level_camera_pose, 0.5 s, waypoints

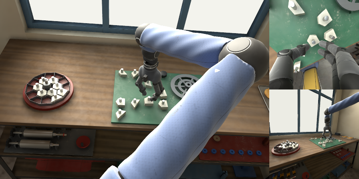R 139 895 777, 9 99 -6, 85 -11 -51, 28, tips 0 -26 177, 15 25 178, -15 24 178. Base. Camera 986, 6 74 67, 100 -7 0
R535724444509599494585489449028t500500500i500500500m500500500 B500500500

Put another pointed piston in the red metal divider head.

R535730445509599494585489449015t500508500i500493500m500493500
